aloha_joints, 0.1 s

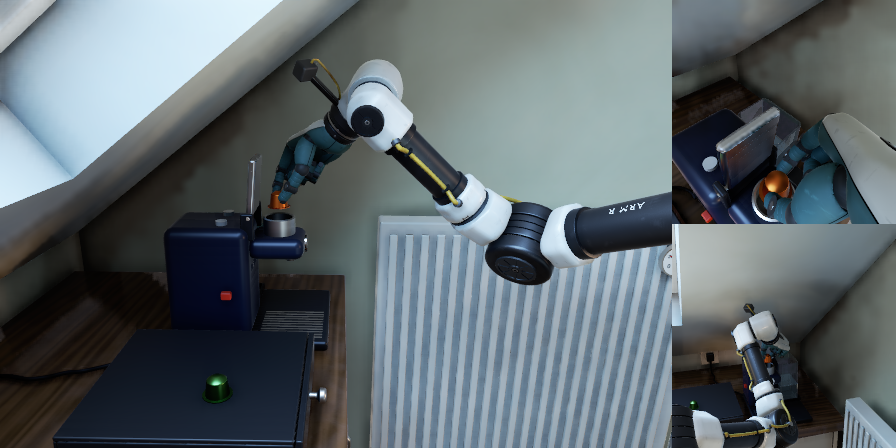R joints 39 51 98 27 -95 74, 533 -543 251, 46 19 -87, 38 -93 0, 11, tips 15 29 124, 15 64 125, 7 45 62, -10 43 56, -22 42 51. Torso joints 367. Camera 475 256 441, -4 -96 -29, -100 4 1
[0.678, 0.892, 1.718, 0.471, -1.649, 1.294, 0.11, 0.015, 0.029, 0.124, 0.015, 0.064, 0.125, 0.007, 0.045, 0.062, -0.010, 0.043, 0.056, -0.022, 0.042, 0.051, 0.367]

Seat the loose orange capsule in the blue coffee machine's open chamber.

[0.656, 0.899, 1.726, 0.476, -1.636, 1.307, 0.00, 0.016, 0.039, 0.122, 0.017, 0.053, 0.122, 0.007, 0.045, 0.062, -0.010, 0.044, 0.056, -0.021, 0.042, 0.051, 0.367]
